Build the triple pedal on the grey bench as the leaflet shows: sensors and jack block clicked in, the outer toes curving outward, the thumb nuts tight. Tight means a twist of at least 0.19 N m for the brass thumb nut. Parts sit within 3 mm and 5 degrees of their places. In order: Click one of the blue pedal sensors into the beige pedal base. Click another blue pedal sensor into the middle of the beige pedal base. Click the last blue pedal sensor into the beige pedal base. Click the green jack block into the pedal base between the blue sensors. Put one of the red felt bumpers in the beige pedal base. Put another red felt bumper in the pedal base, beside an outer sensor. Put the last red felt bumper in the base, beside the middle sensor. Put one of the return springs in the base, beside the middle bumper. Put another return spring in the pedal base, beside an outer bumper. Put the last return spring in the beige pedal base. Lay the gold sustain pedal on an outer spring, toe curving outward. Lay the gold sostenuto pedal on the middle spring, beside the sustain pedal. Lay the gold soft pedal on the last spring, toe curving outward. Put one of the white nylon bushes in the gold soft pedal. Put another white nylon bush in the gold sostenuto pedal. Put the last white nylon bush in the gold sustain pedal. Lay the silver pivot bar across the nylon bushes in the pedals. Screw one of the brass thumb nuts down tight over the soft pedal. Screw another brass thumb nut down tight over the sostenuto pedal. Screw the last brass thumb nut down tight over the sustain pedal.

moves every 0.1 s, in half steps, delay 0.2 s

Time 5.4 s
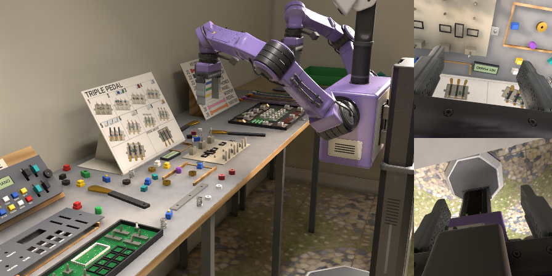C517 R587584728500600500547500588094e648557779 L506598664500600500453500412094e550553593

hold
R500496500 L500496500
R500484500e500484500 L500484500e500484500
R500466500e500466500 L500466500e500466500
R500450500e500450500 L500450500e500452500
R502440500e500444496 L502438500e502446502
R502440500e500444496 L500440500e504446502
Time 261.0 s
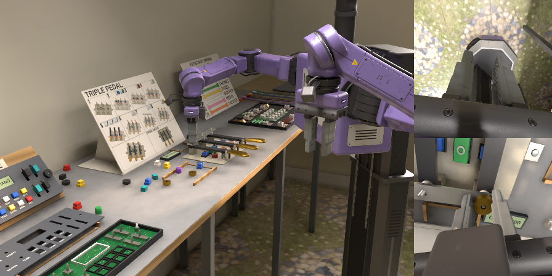C517 R491638678500600500472500404025e547575740 L563588499500600500424500566027e635574490

R502498500502594500500
R500498500500556500500
R500500500500500500500
hold
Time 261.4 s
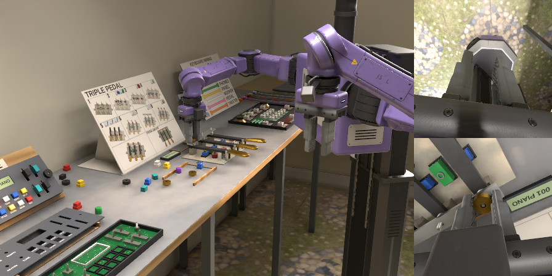C517 R491638678500600500423500437024e547575740 L563588500500600500424500566027e635574490

hold
hold
hold
R500500500500500500500
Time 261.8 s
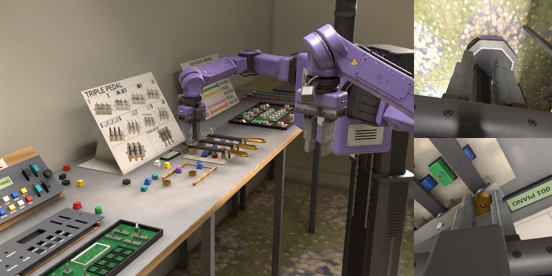C517 R491638678500600500425500434023e547575740 L563588499500600500424500566027e635574490

R500500500500510500500
R500500500500520500500
R500500500500520500500
hold
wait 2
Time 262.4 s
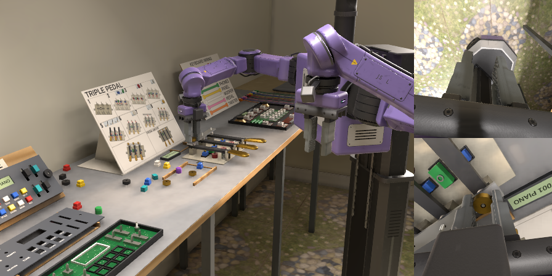C517 R491638678500600500420500440024e547575740 L563588499500600500424500566027e635574490

R500500500500502500511
hold
hold
hold
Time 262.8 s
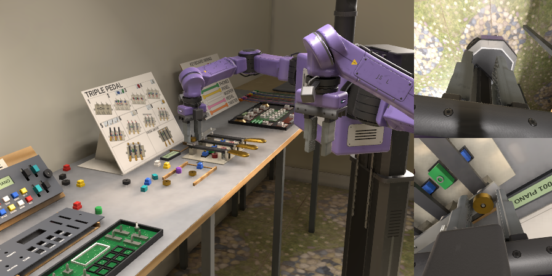C517 R491638678500600500419500441034e547575740 L563588499500600500424500566027e635574490

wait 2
R500482498
R501468492500498500505
R500462470500490500500
R503470444500482500500
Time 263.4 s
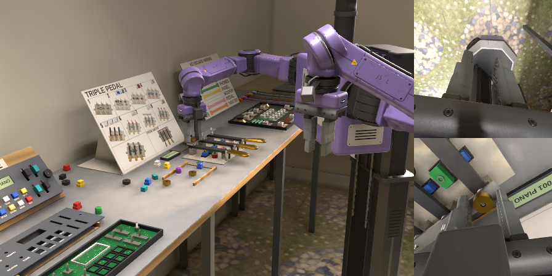C517 R491636678500600500419500441036e547575740 L563588499500600500424500566027e635574490

R501482407500468500500
R503492377500454500500
R503498355500440500500
R504500349500434500500e417496399
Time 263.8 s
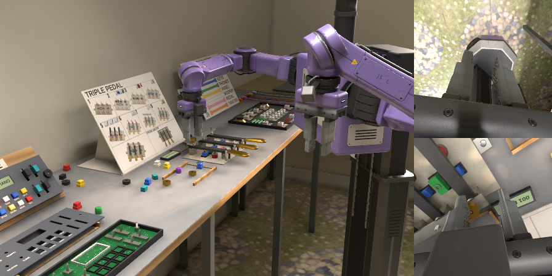C517 R491631666500600500428500431040e541573736 L563588500500600500424500566027e635574490

R503504357498438500500e428500397
R503508373498446500500e441506402
R502516400498460500500
R503524424498470500500
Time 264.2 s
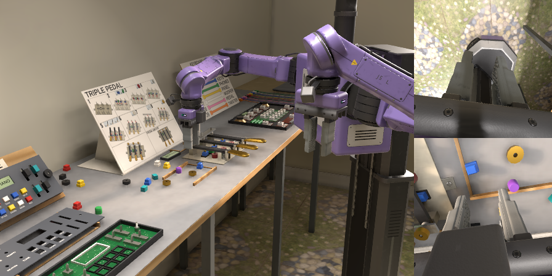C517 R491631640500600501460501408040e526572718 L563588499500600500424500566027e635574490

R502532454498480502500
R501534476498488502500
R499524492498494502500
hold
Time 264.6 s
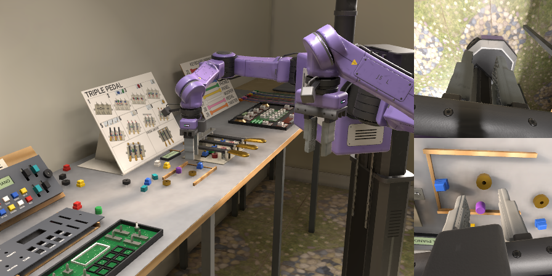C517 R492636627500600501478501403040e520573706 L563588499500600500424500566027e635574490

hold
R500500500500500500500
hold
R500502500500500500494
R502514502
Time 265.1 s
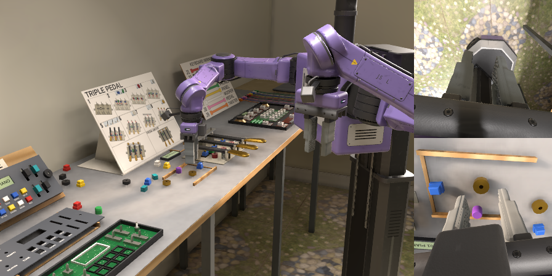C517 R492638626500600500479500402040e519575705 L563588499500600500424500566027e635574490

R503530504500498500500
R503548504
R504554502
R502548500
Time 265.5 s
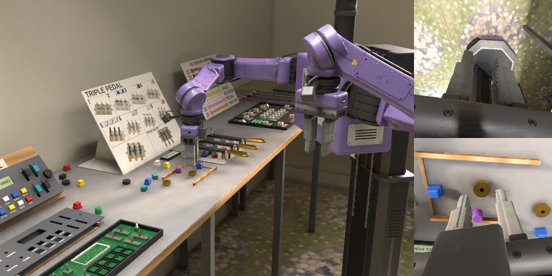C517 R492641626500600500480500402034e519576705 L563588499500600500424500566027e635574490

R502534500
R500518500
hold
hold
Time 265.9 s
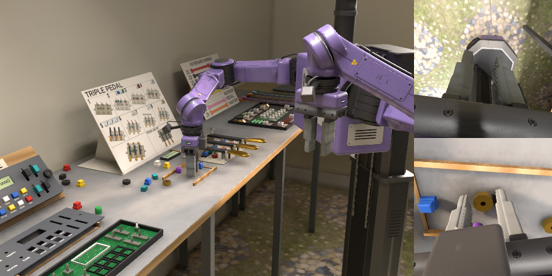C517 R492650626500600500480500402034e519580704 L563588499500600500424500566027e635574490

hold
R500500500500500500466
hold
hold
hold
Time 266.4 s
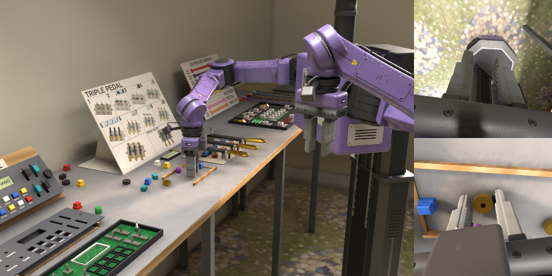C517 R492650626500600500480500402025e519580704 L563588499500600500424500566027e635574490

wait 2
R500478502
R500454502
R501428508
R502418516500498500500
R504424531500486498500
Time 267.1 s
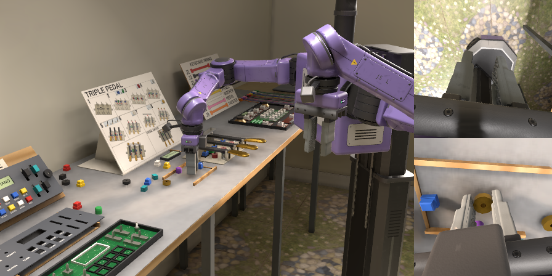C517 R492647627500600500480500402025e519578705 L563588499500600500424500566027e635574490

R505438545500470498500
R505460559502448498500
R506476569502428500500
R507490575500412500500
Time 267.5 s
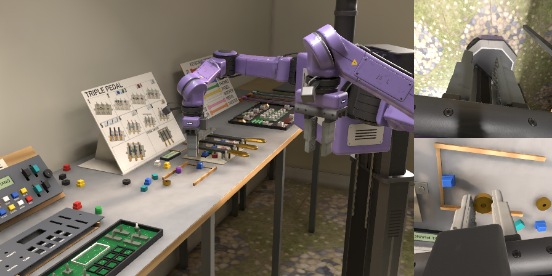C517 R493632633500600500492500400025e523570712 L563588499500600500424500566027e635574490

R507496577500400500500
R507498575500396498500
R508498571500392498500e540496551
R506500567500392498500
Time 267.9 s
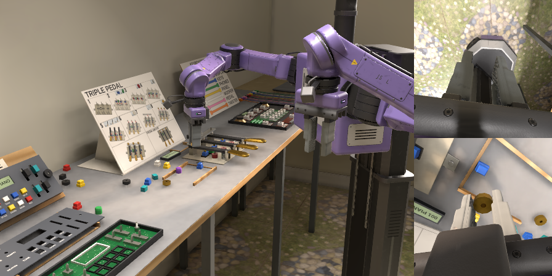C517 R494630645500600500539500408025e528567721 L563588499500600500424500566027e635574490

R506500567500392500500
R506500565500392500500
R506500565502392500500
R506500565502392500500
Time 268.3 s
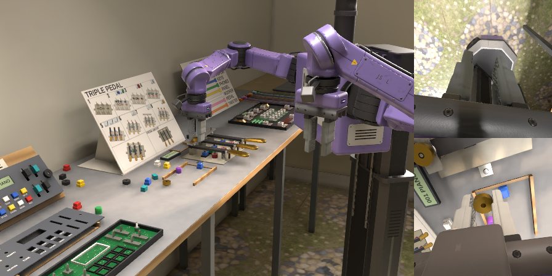C517 R495630657500600500588500453025e536567730 L563588499500600500424500566027e635574490

R506498565500394500500
R506498567500394498500
R508498571500392498500
R507500575502392498500
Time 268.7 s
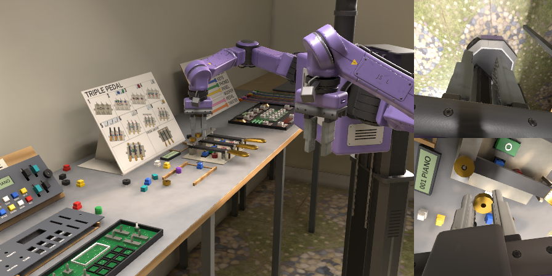C517 R497630671500600500596500527025e547567740 L563588499500600500424500566027e635574490

R509500578502394500500
R509502578502404500500
R507504573500418500500
R505508557500440498500
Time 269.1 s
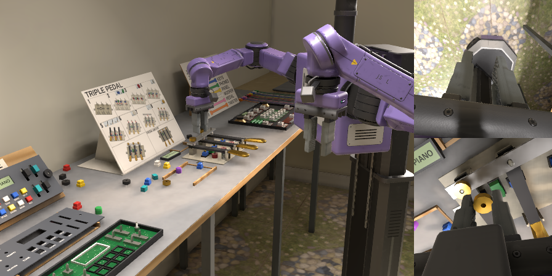C517 R498630683500600500565500576025e555569744 L563588499500600500424500566027e635574490

R502512536502460498500
R500510518502480500500
R499506506502492500500
hold
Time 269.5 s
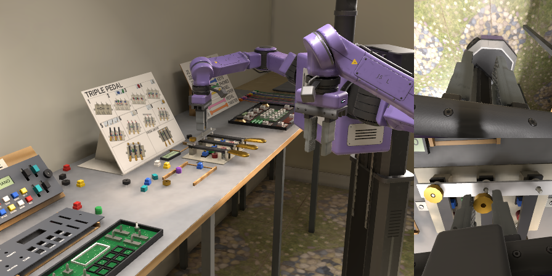C517 R499631694500600500527500596025e563573748 L563588500500600500424500566027e635574490

hold
hold
hold
R500502500
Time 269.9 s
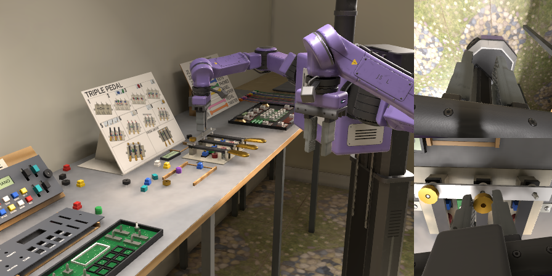C517 R499632695500600501524499597025e563574748 L563588499500600500424500566027e635574490

R502504500498500500500
R502508500
R502510500
R500512500
R500510500
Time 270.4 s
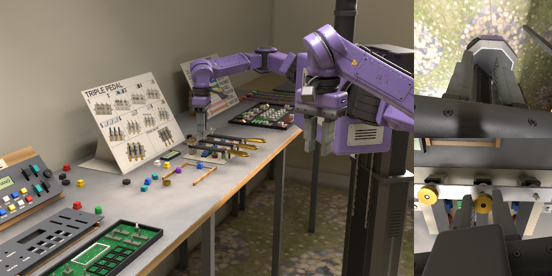C517 R499633695500600500524500597025e564574748 L563588499500600500424500566027e635574490

R500510500
R500510500
R500512500
hold
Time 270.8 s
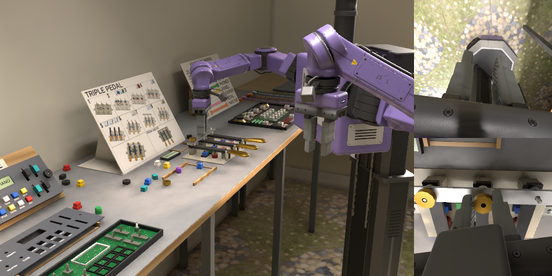C517 R499635695500600500524500597025e564574748 L563588499500600500424500566027e635574490

R500504500
hold
hold
R500504500500524500500
R500504500500550500500
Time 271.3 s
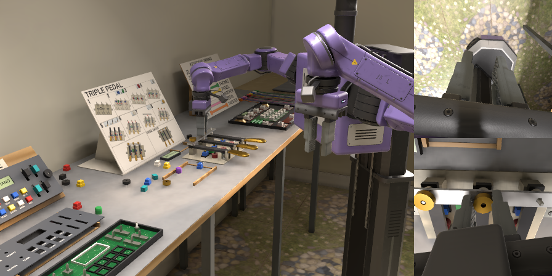C517 R499636694500600500524500597025e563574748 L563588499500600500424500566027e635574490

R500504500500586500500
R500504500500610500500
R500504500500626500500
R500502500500632500500
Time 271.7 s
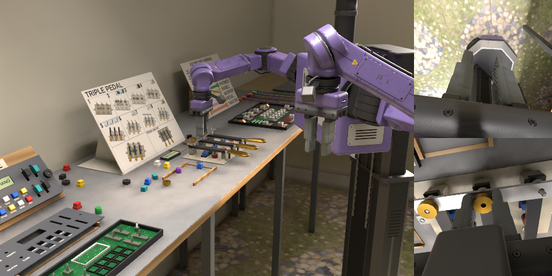C517 R499636694500600500549500587025e563574748 L563588499500600500424500566027e635574490

R500502500500632500500
R500502500500634500500
R500502500500632500500
R500502500500632498500
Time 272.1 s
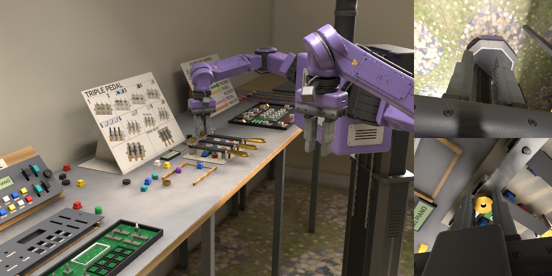C517 R499636695500600500599500515025e564574748 L563588499500600500424500566027e635574490

R500502500500632498500
R500502500500634500500
R500502500500632500500
R500502500500632500500
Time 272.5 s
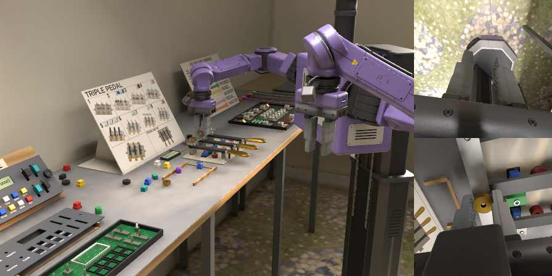C517 R499636695500600500584500445025e564574748 L563588499500600500424500566027e635574490

R500502500500632500500
R500502500500632500500
R500502500500632498500
R500502500500632498500
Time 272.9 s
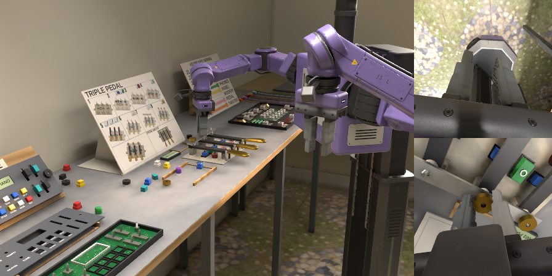C517 R499636694500600500515500401025e564574748 L563588499500600500424500566027e635574490

R500502500500632500500
R500502500500632500500
R500502502500630500500
R500502502500630500500
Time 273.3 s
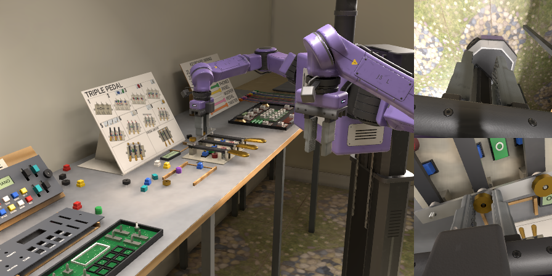C517 R499636694500600500437500422025e564574748 L563588499500600500424500566027e635574490

R500502502500632500500
R500502502500632500500
R500502500500632500500
R500502500500626500500
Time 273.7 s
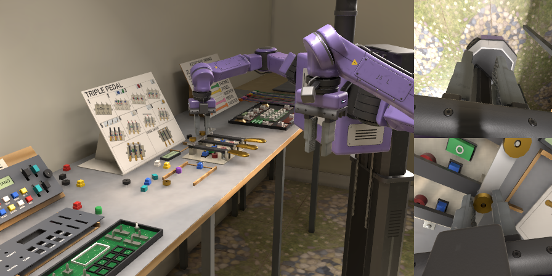C517 R499636694500600500400500494025e564574748 L563588499500600500424500566027e635574490

R500502500500600500500
R500502500500570500500
R500502502500536500500
hold
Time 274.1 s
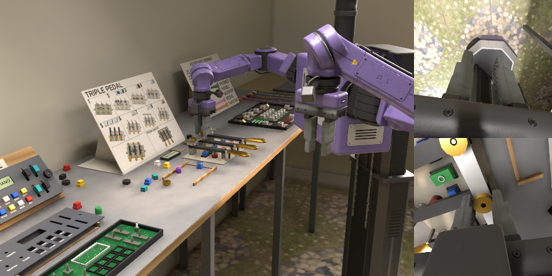C517 R499636694500600500428500569025e564574748 L563588499500600500424500566027e635574490

hold
hold
R500502500500478500510
R500502500500450500508
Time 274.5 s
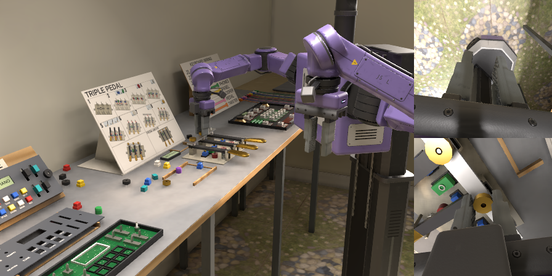C517 R499636694500600500436500577025e564574748 L563588499500600500424500566027e635574490

R500500500500414500500
R500498500500388500500
R500500500500374500500
R500500500500370500500
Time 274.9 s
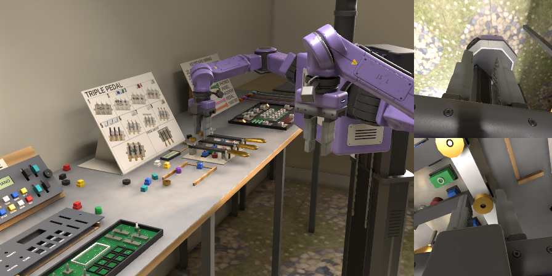C517 R499637695500600500418500557033e564574748 L563588500500600500424500566027e635574490

R500500500500370500500
R500500500500370500500
R500500500500370500500
R500500500500370500500
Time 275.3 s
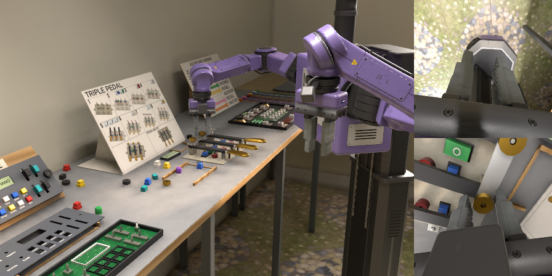C517 R499637695500600500402500480033e563574748 L563588499500600500424500566027e635574490

R500500500500370500500
R500500500500368500500
R500500500500368500500
R500500500500370500500
